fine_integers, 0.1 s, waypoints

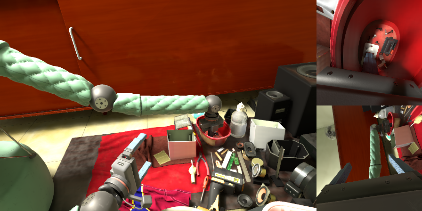R 694 -39 305, 51 86 0, 0 0 -100, 110. L 1004 300 23, 0 0 -100, 98 19 0, 0. Camera 756 -497 749, -1 85 -52, 99 -6 -10
69356,-3900,30455,-15343,4226,-4230,11000,100360,30041,2300,20024,24190,12,0

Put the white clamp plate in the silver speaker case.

69349,-3871,30466,-15393,4232,-4208,11000,100334,30101,2135,20086,24194,48,0
